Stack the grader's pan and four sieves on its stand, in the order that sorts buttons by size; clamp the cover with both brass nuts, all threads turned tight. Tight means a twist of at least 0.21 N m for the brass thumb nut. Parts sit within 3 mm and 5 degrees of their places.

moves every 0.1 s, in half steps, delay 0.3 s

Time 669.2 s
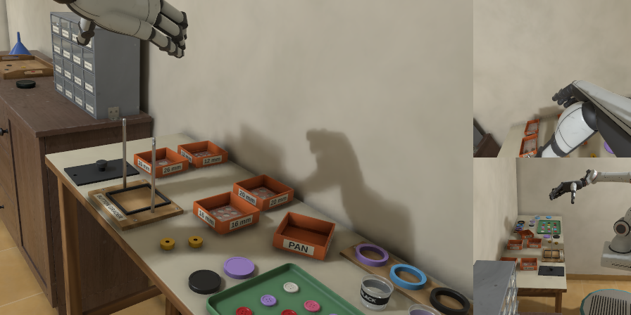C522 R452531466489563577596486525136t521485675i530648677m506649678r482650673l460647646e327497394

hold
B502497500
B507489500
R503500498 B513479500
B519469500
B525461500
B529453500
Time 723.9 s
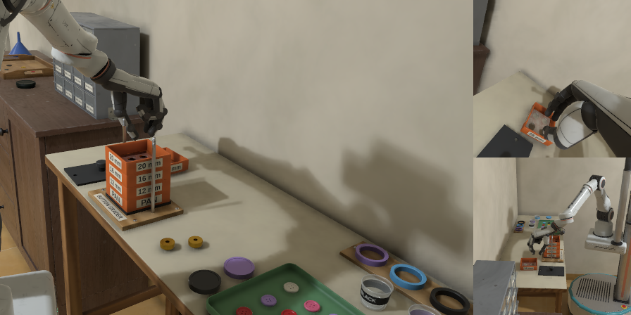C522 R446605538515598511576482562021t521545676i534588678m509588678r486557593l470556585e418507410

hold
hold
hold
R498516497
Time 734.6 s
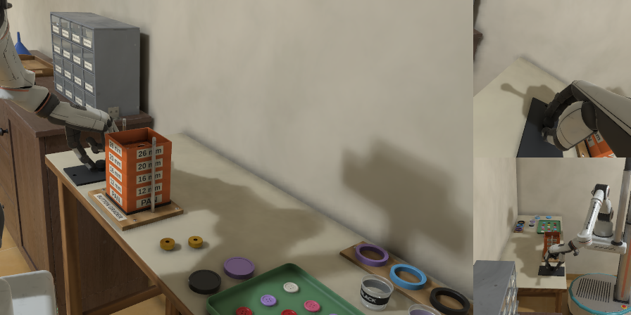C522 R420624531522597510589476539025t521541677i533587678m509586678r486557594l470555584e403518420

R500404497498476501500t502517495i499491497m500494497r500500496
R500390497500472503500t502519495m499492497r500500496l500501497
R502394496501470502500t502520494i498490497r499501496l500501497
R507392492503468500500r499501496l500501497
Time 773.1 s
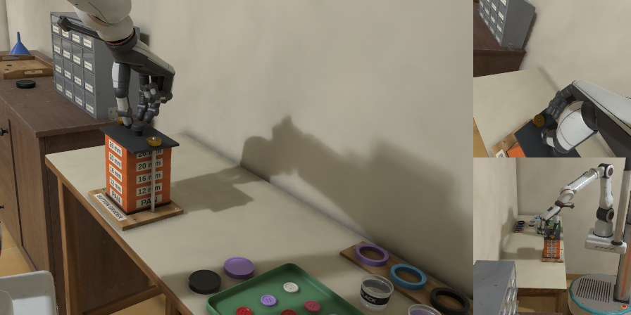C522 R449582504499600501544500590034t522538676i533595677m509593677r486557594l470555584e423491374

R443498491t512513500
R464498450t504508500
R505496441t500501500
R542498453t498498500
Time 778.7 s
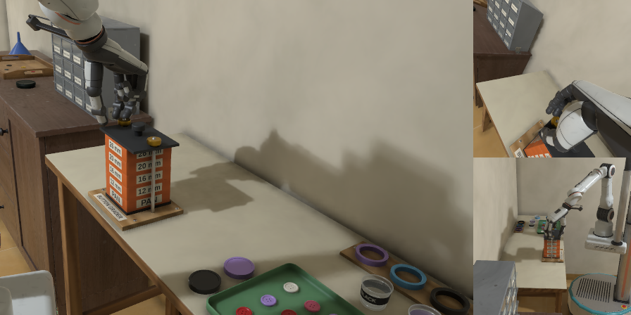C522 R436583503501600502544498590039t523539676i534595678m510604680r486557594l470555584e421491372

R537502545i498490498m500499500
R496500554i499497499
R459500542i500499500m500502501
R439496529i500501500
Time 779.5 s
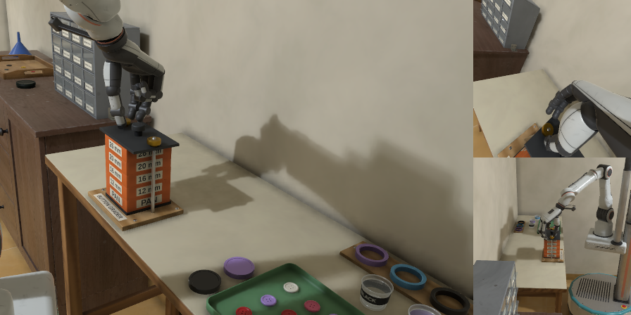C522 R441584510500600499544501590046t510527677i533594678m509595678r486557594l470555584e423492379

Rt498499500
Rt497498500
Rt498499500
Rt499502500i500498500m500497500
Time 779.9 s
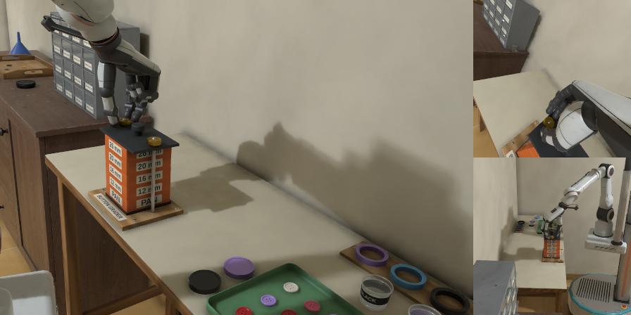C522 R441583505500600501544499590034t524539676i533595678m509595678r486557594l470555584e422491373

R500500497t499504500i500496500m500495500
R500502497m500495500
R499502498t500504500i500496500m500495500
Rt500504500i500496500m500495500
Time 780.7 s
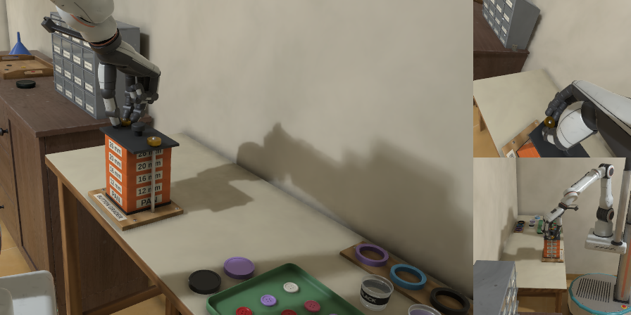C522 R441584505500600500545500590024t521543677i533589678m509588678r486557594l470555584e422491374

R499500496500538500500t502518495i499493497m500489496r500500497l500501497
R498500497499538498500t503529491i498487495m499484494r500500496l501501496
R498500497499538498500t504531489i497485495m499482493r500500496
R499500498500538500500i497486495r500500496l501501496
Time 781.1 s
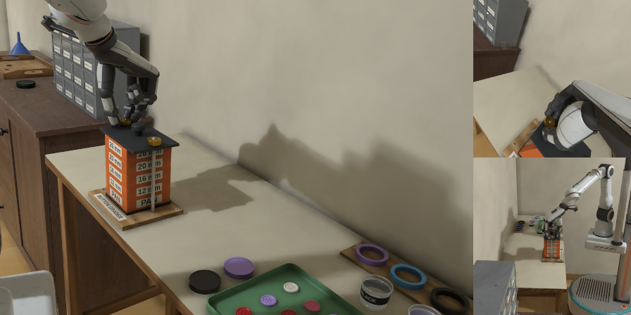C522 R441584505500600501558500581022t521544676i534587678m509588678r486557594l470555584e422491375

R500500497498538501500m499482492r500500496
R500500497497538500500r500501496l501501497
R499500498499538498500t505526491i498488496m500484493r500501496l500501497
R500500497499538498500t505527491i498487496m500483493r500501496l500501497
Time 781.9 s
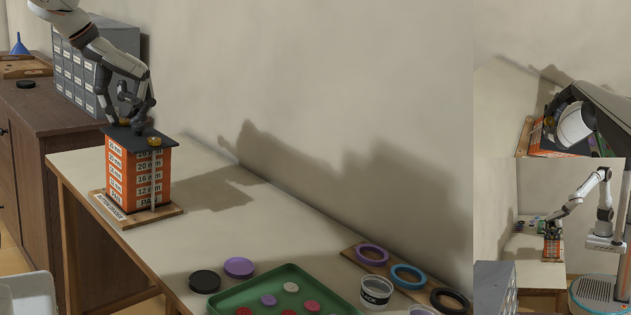C522 R441584505500600501592499539019t520546676i534586677m509588678r486558584l470558576e419495387

R499500496500538500500t507529490r499502499l500501499
R499500496500536500500
R498500497498522501500
hold
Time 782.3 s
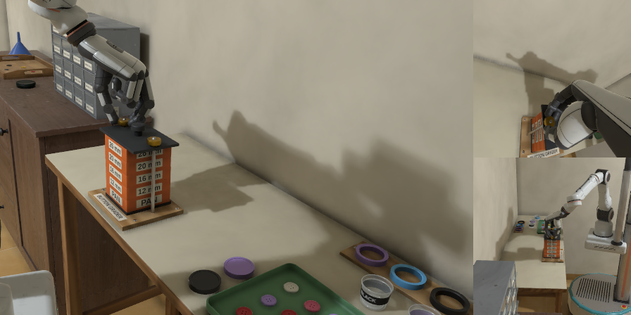C522 R441584505501600500599499511019t519546676i534586677m510588678r486559580l469559573e417498395

hold
R502498496t505522493i498490497m499486494
Rt502508498i499497499m499495498
R502496496t500499500i500501500m500501500
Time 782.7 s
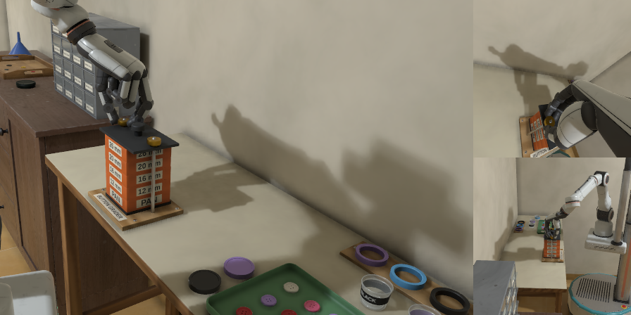C522 R441584505501600500600499494019t520546676i534586677m510588678r485560580l468560572e417501400

Rt500499500i500501500m500501500
Rt500499500i500502500m500502500
Rt500499500i500502500m500502500
Rt500495500i500506500m500506500r500499502l500499502
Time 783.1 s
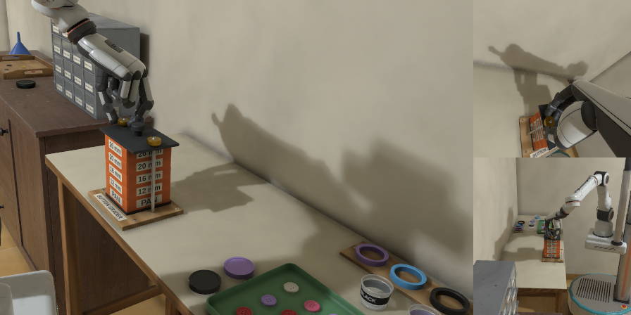C522 R441584505500600500600500494023t520544676i534587678m509589679r485560580l468560572e417501401

Rt501493500i500507500r500498506l500500504
Rt501495500i500505500r500499505l501498505
Rt501498500i500501500r500498510l502497508
R502490499l501498505
R502484499500494500500r500499506l500500504
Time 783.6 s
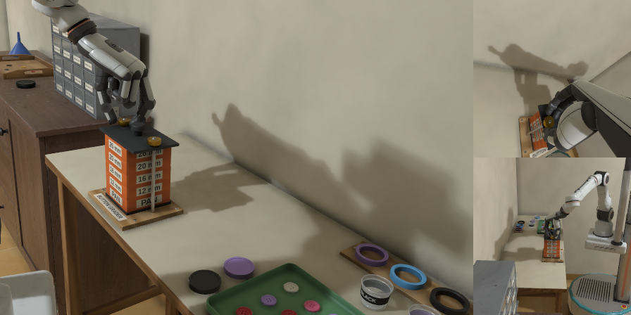C522 R441583505500600500600500494033t520539676i534593678m509595678r485559582l468559574e417501400

R500488497500464500500r500500503l500500502
R500494497500430500500
R499496496501412502500l501499501
R499496496502408503500i500501500l501499501
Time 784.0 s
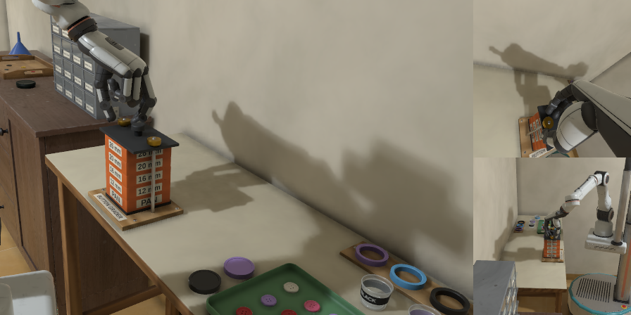C522 R441582505500600500600500496037t521537676i534595678m510596679r486557592l469557581e417501400

R500496497504414502500l501499501
R500496497504428502500l501500501
R500498497504438502500
R502498499504446502500l500500501
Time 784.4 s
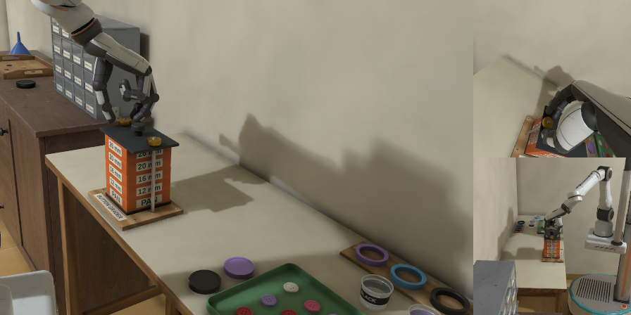C522 R441582505500600498589501546037t521537676i534595678m509596679r486557594l469556583e420494383

R502504499503468500500
R502508499
R500508497
hold
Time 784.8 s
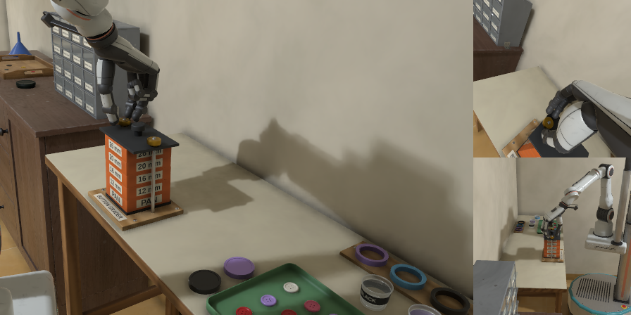C522 R441582505500600499552501585037t521537676i534595678m509596679r486557594l470556584e422491374

R500498497501500502500
hold
hold
R500502497t500503500i500498500m499495499
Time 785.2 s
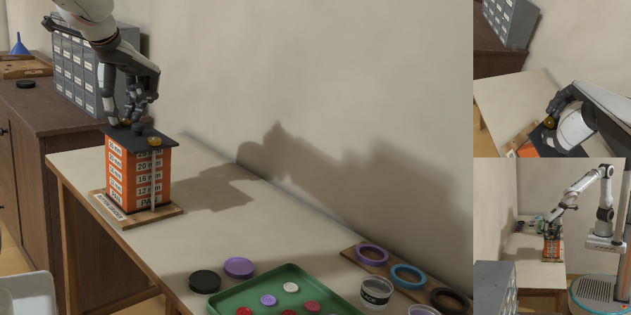C522 R441583505500600500545500589037t521537676i534595678m509596679r486557594l470555585e422491374

R500504497t500504500i500496500m499494499
Rt500504500m500494499
Rt500504500i500496500m500495500
Ri500496500m500496500
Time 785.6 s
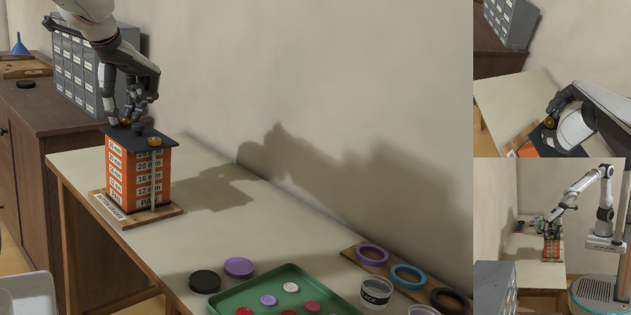C522 R441583505500600500545500590036t521538676i534595678m509595678r486557594l470555585e422491374

R500500497500502500500t500504500i500496500m500499500
R499500496500516500500t500504500i500496500m500501500
R498500497500532500500t500499500i500496500
R498500497502538499500t501504499i499498500m500496499
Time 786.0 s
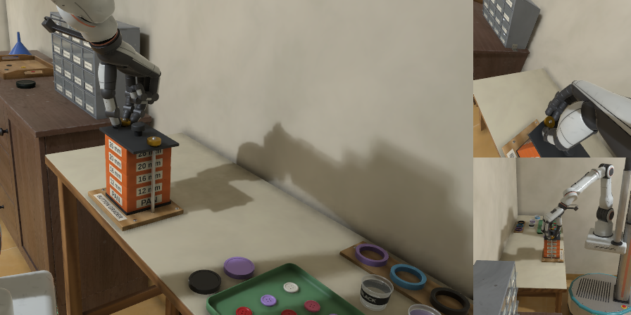C522 R441584505500600500545500590025t521542676i534590678m509588678r486557594l470555585e422491374

R499500498500538497500t502516495i498494497m500490496r500500497l501501497
R500500497499538498500t503528491i497488496m499485494r500500496l501501496
R500500497497538500500t504530489i498486495m499483493r500500496
R500500497497538500500t504523493i498490497m499486495r500500496l501501496
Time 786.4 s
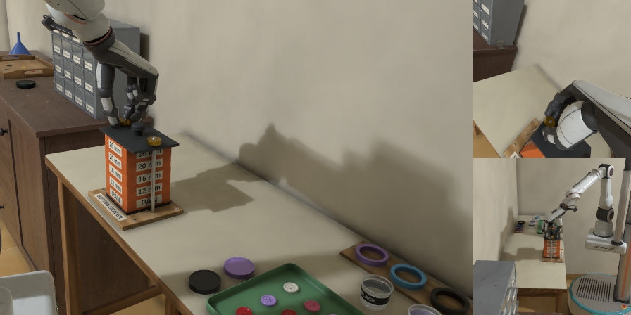C522 R441584505499600501558500581024t521543677i534587678m509590678r486557594l470555585e421492375

R502500496499538498500r500500496
R502500496500538500500t506525492i497490497m499484494r500501496l501501497
R502500496498538501500t507528490i497488496m499482493r500501496l500501497
R502500496497538500500t508528490r500501496l500501497
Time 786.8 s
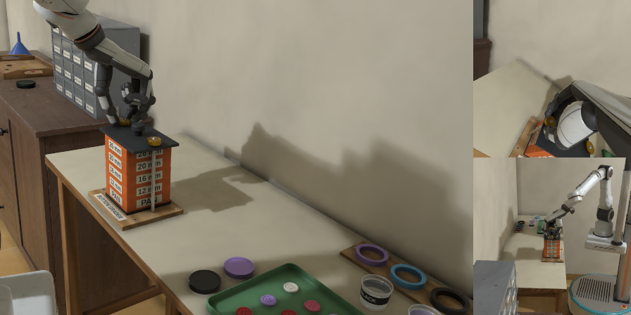C522 R441584505500600501581500558019t519547675i534585677m509589678r486557589l470557580e420493381

R500500497497538500500t509528490m499483493r500501496l500501497
R500500497497540500500t510528490r500501496l500501497
R499500496498540501500
R499500496500538500500t510528490r499502498l500501498
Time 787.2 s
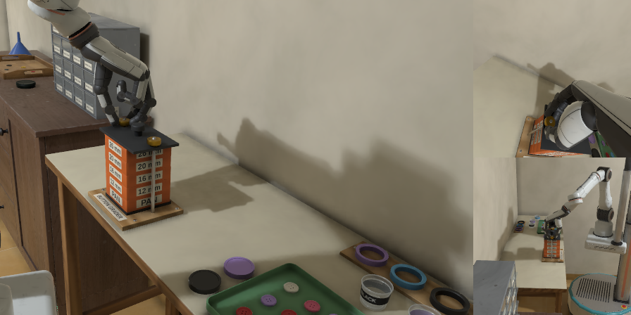C522 R441584505500600501594500533019t517547675i534585677m509589678r486558584l470558576e418495389

R500500497500536500500
R499500496497522500500
R499500496
R499500496498502501500
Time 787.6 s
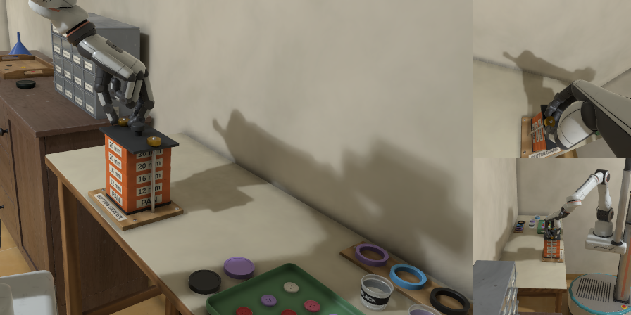C522 R441584505500600501600500504019t517547675i534585677m508589678r486559580l469559573e417499397

hold
Rt508521493i498490496m500487494r500501499
R502498496t502507498i499496499m500496498r500501500
Rt499500500i500501500m500501500r500499500
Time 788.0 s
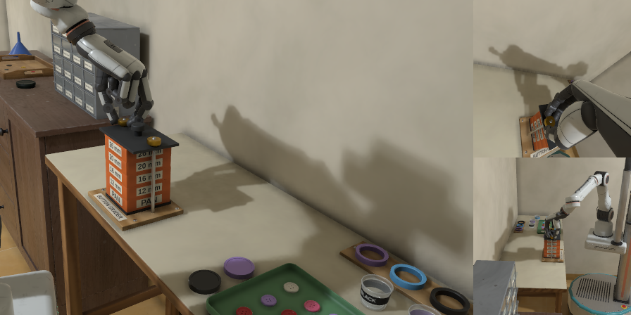C522 R441584505501600500600499494019t518547675i534586678m508588678r485560580l469560572e417501400

R503498498t499499500r500499500
Rt500499500i500502500m500502500
Rt500499500i500502500m500502500
R500498497t501495500i500506500m500506500r500500502l500499502
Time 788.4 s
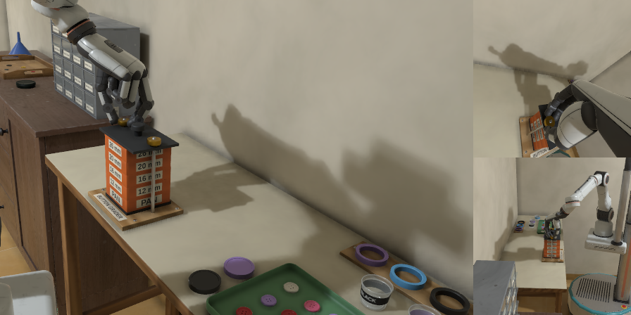C522 R441584505500600500600500494021t518546676i534587678m509589678r486560580l469560572e417501401

Rt502494500i500506500m500504500r500499505l501496504
Rt503494500m500503500l501497507
R502496499t502498500r500498509l502496506
R502490499l501499507
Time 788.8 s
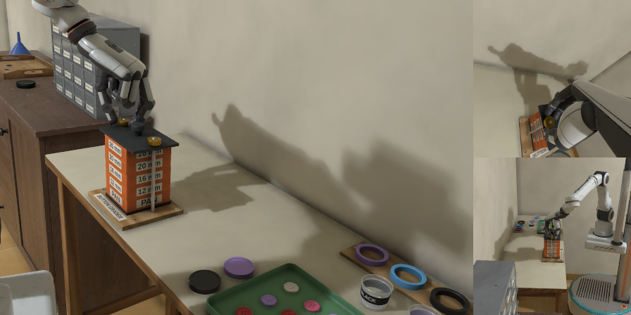C522 R441584505500600500600500494027t518543676i534590678m509592678r486559580l469560572e417501401

R500484497500494500500t501500501r500499506
R500486497500462500500l500501504
R500494497501428502500r500500503
R500496497501414502500
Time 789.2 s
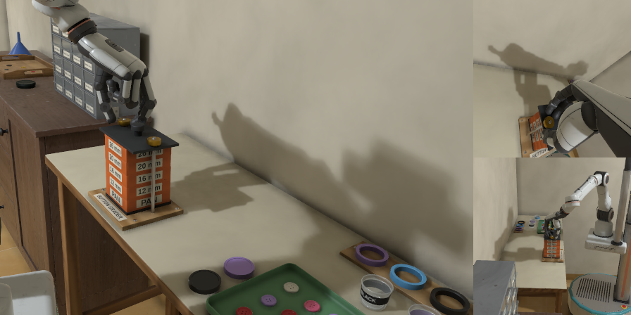C522 R441583505500600500600500494036t521538676i534595678m509595678r486557590l470555581e417501400

R500496497501410502500
R499498498503414500500
R499496496504428502500
R499496496502438503500
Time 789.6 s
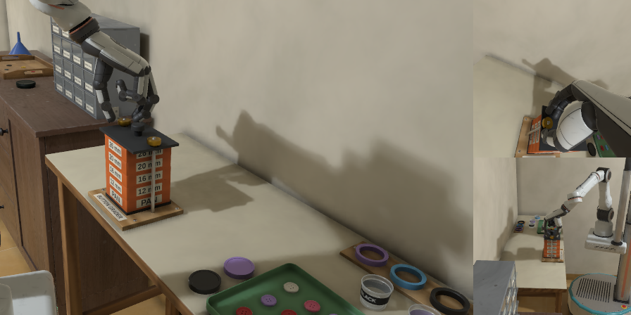C522 R441582505500600499595500530036t521537677i534595678m509595678r486557593l470556585e419495388

R502498499504446502500
R502504499504470502500
R500508497
R502508496
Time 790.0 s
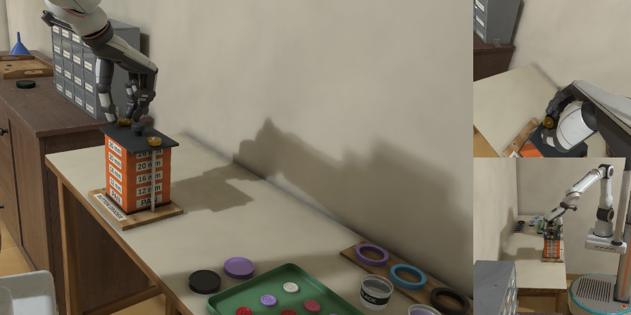C522 R441582505500600498556501583036t521537677i534595678m509595678r486557594l470556585e422492376

hold
R502498499
hold
Rt500504500i499497500m500496500
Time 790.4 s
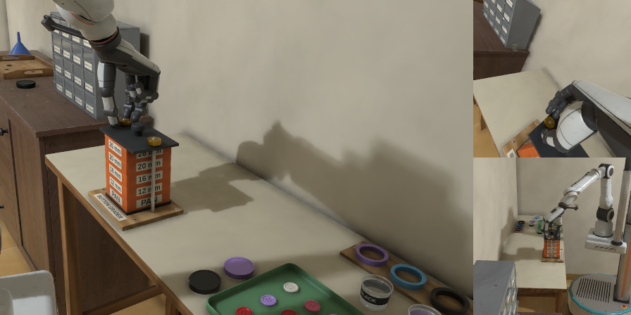C522 R441583505500600500545500590036t521537677i534595678m509595678r486557594l470556585e422491374

R499502498t500506500i499496500m500495500
R500504497t500506500i500496500m500495500
R500502497t500505500i500496500m500495500
Rt500506500i500496501m500495500
Rt500501499i500496500m500494499
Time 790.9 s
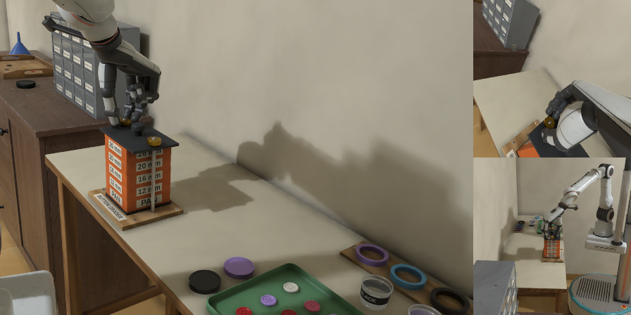C522 R441583505500600500545500589032t521539677i534593678m509593678r486557594l470556585e422491374

R500502497500504500500i500495500m500500499
R499502496502518499500i500494499
R498500494502530499500t500508498i499497499m500496498r500500499
R498500497500536500500t502520495i498492497m500489496r500501496l500500497
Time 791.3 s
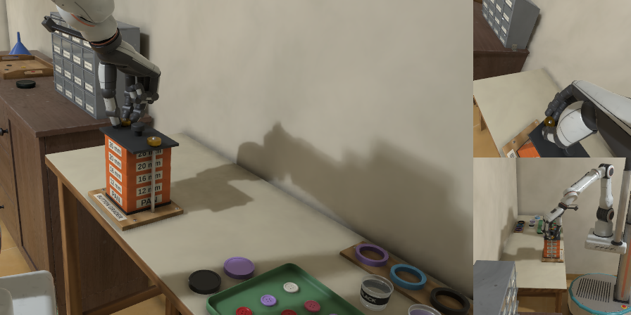C522 R441584505500600500545500589023t522543677i534587678m509588679r486557594l470556585e422491374

R500500497499538498500t503530491i497486495m499483494r500500496l501500496
R500500497499540498500t505532489i497485494m499481493r500500496l501501496
R500500497499538498500m499481492r500500496l501501496
R502500496497538500500t508530489r500500496
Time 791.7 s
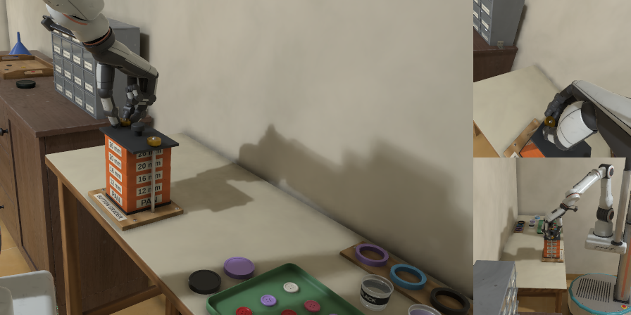C522 R441584505499600501561500579021t520545676i534586678m509589678r486557592l470556584e421492376

R501500494497540500500m499480491r500501496l501501497
R502500493498540501500i498488496r500501496l500501497
R502500493498538501500
R502500493497540500500m498479491r499501496l500501497
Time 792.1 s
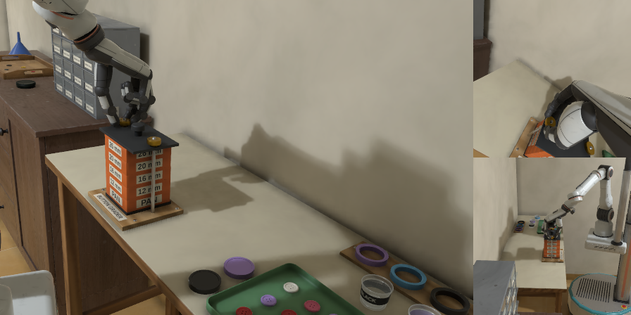C522 R440584505500600501581499558018t519547676i534583677m509589678r486557587l470557579e420493381

R501500494497536500500
R502500493498522501500t509529490r499501497l500501497
hold
Rt510529490r500502499
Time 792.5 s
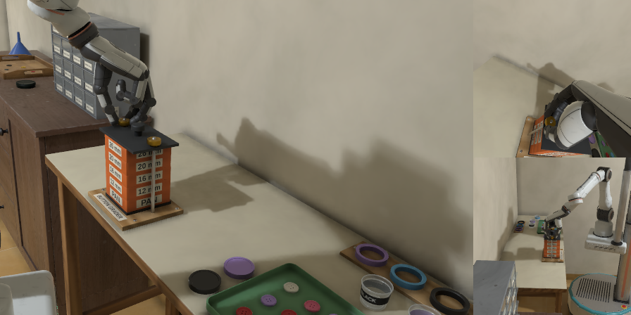C522 R440584505500600501593500536018t518547676i535583677m509590678r486558583l470558576e418496389

hold
Rt507521493i497492497m500486494
R504500495t502506498i499497499m500496498r500499500
R505498494t500499500i500501500m500501500
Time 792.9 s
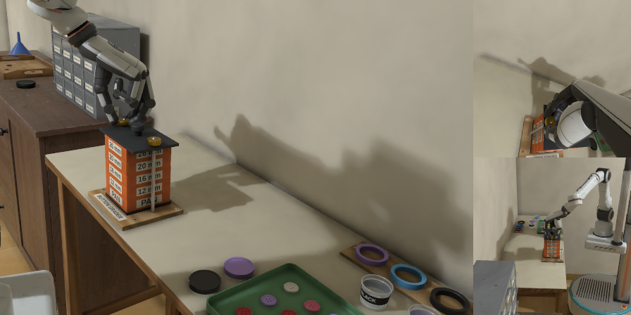C522 R440584506500600501597500524017t519547676i535583677m508589678r486559580l469559573e418497391

Rt500499500
Rt500499500i500502500m500502500
Rt500499500i500501500m500503500
Rt500495500i500507500m500506500r500499503l500499502
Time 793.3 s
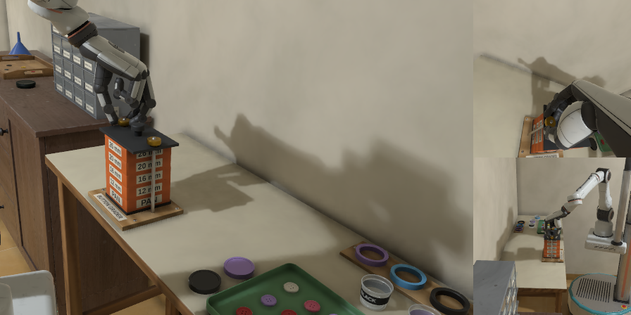C522 R441584506500600500597500524020t519545676i535584677m508590678r486559580l469559572e418497392

Rt501494500i500510500m501504500r500499506l500498505
Rt502495500i498509500r500499505
Ri498503500r500499508l501498507
R502494499500498500500t501500500l501499506
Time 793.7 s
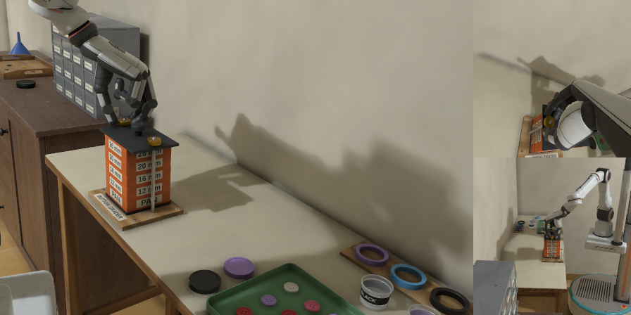C522 R441584505500600500597500523027t519542676i536588678m508593678r486559581l469559573e418497392

R502476499500492500500r500500506l501499506
R504456495501486502500r500500503l501500503
R509440486503478500500r500500503l501500502
R519436475502470499500
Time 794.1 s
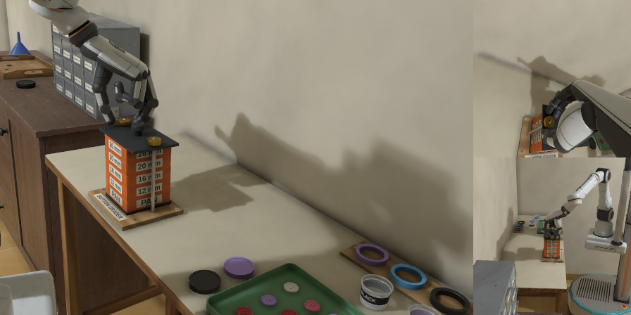C522 R441584505500600500597500523036t521538676i534596678m509595678r486557588l469556580e418497392

R528452464500466500500
R536474455498464501500
R541496448500464503500
R545510443500464503500
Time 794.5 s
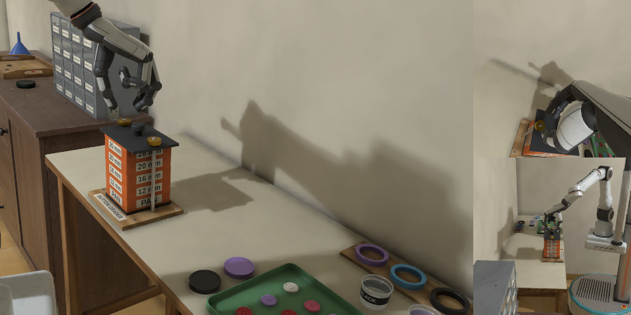C522 R443572502500600501592500539036t521538676i534595678m509595678r486557594l470556584e420493382

R550520437500466500500
R548526438502468499500
R545534440500470497500
R540538447502474496500
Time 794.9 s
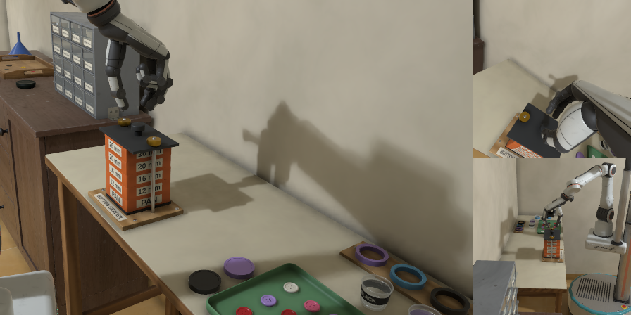C522 R452570491499600499577502564036t521538676i534595678m509595678r486557594l470556585e421490365

R526540465502478499500
R519536483501484502500
R541522494501492502500
R556508500
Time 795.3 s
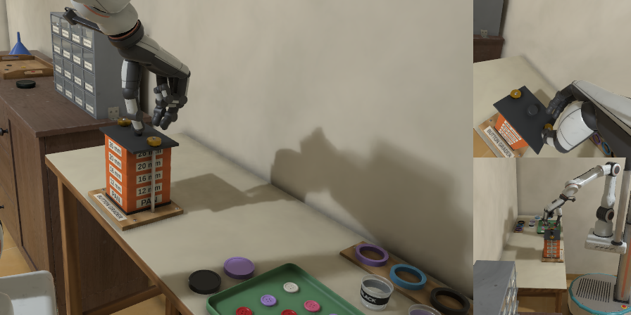C522 R461577480500600499562500579036t521538676i534595678m509595678r486557594l470556585e420490353

R518500517
R466498531
R440496536
R432498527t513504501
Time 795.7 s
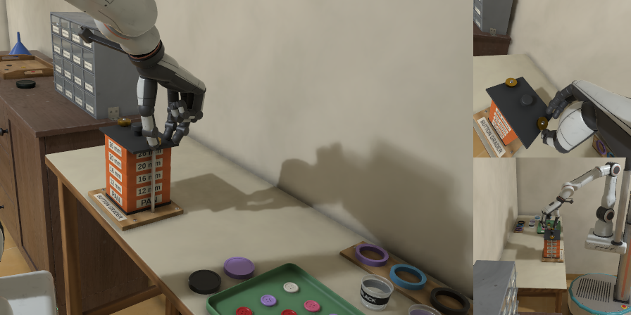C522 R470583477500600500553500585037t521537676i534595678m509595678r486557594l470556585e420490355

R440498493t518513500
R462498454
R502496440501500502500t500501500
R540498450t497499500
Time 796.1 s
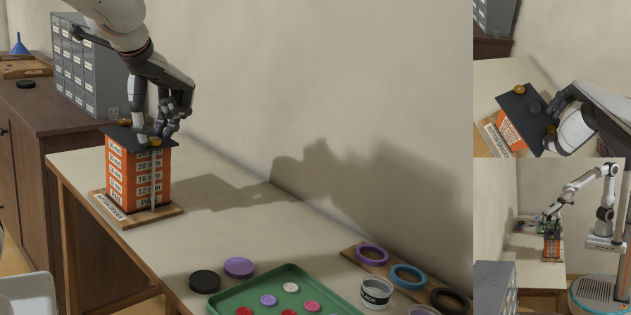C522 R463583482500600500553500585046t513527677i534595678m509595678r486557594l470556585e421490357

R560502457m499493498
R553502467t498499500m499488496
R518502507
R483500541i498489499m500499500
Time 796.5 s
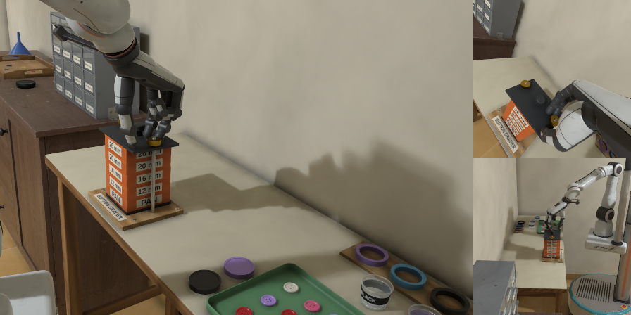C522 R460583475500600501552499585040t523539677i534595678m510605680r486557594l470556585e418490348

R478498534i499492499m500502501
R492498509i500498500
Ri500502500
hold
